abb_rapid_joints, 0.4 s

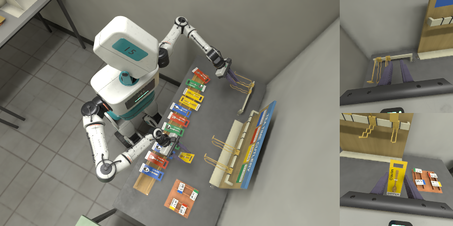R joints 97 29 -108 121 33 -70 94, 537 -30 152, 76 21 -61, 27 -96 0, 54. L joints 105 115 -106 124 52 -45 40, 440 560 187, 78 24 -58, 30 -95 0, 26. Torso joints 300. Base. Camera 543 -257 1311, -21 29 -93, 71 70 5
T_ROB_R: MoveAbsJ [96.9,28.9,-108.0,121.2,32.6,-69.6,94.2], vmax, fine, tool0;
T_ROB_R: g_MoveTo 54.4;
T_ROB_L: MoveAbsJ [105.0,115.1,-105.7,124.3,51.9,-45.4,40.3], vmax, fine, tool0;
T_ROB_L: g_MoveTo 26.1;
Set_torso [300.0];
Set_base [0.0,0.0,0.0];

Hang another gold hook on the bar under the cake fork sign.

T_ROB_R: MoveAbsJ [90.5,13.6,-109.8,115.6,10.2,-80.5,105.8], vmax, fine, tool0;
T_ROB_R: g_MoveTo 51.7;
T_ROB_L: MoveAbsJ [102.4,116.7,-109.3,114.3,57.1,-34.2,30.4], vmax, fine, tool0;
Set_torso [299.1];
